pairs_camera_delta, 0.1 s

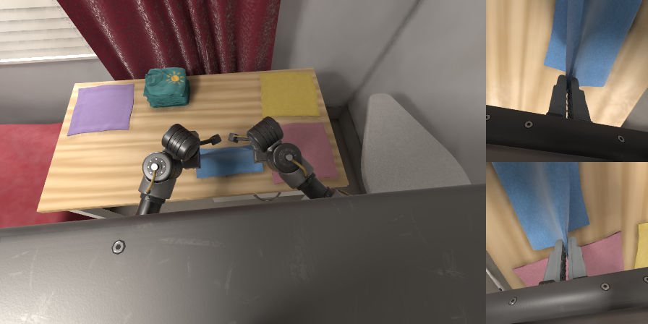R 51 -42 760, -3 14 99, -9 -99 13, 5. L -162 -23 752, -2 13 99, 9 99 -13, 4. Base. Camera 1616, 0 -40 -91

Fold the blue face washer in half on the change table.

R: position x=-2 y=-8 z=+21 rotation rx=-7.0 ry=+1.1 rz=+0.1 grip=+1 | L: position x=-3 y=-7 z=+20 rotation rx=-7.0 ry=+0.5 rz=-0.2 grip=-4
